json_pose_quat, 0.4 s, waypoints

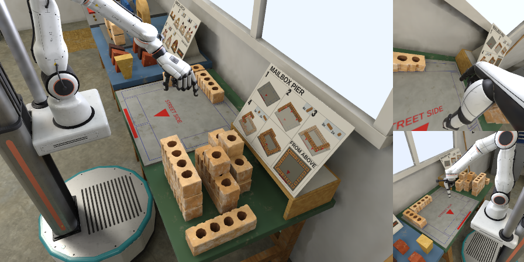R 541 -19 194, 0 0 -100, 74 -68 0, 87, tips 21 -8 176, 22 140 178, 9 62 106, -14 57 94, -30 55 84. Base. Camera 167 -1084 961, 29 68 -67, 92 -40 -1
{"arm": {"position": [0.541, -0.019, 0.194], "rotation": [0.001, -0.916, -0.402, -0.003], "gripper": 0.087, "thumb": [0.021, -0.008, 0.176], "index": [0.022, 0.140, 0.178], "middle": [0.009, 0.062, 0.106], "ring": [-0.014, 0.057, 0.094], "little": [-0.030, 0.055, 0.084]}, "base": [0.000, 0.000, 0.000]}

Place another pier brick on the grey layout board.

{"arm": {"position": [0.484, -0.158, 0.224], "rotation": [-0.001, -0.964, -0.265, 0.002], "ring": [-0.014, 0.057, 0.093], "little": [-0.030, 0.056, 0.084]}}
